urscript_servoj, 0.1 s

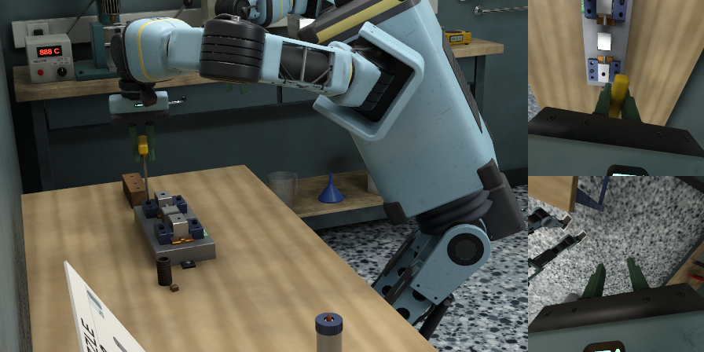R joints 136 55 -101 117 -77 90 -5, 441 -257 165, 0 -1 -100, 91 -42 0, 39. L joints 148 57 -120 106 -74 83 156, 481 328 157, 0 0 -100, 93 38 0, 18. Torso joints 416. Base. Camera -73 1671 587, 21 -92 -32, -98 -21 -4
servoj([2.3780, 0.9621, -1.7705, 2.0363, -1.3498, 1.5712, -0.0815]) # right
rq_move(165) # right
servoj([2.5787, 1.0034, -2.0934, 1.8544, -1.2993, 1.4544, 2.7153]) # left
rq_move(214) # left
set_torso([0.416])
set_base([0.000, 0.000, 0.0000])

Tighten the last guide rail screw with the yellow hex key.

servoj([2.5818, 1.0037, -2.0966, 1.8574, -1.3007, 1.4524, 2.9075]) # left
rq_move(224) # left
set_base([0.000, 0.000, 0.0002])
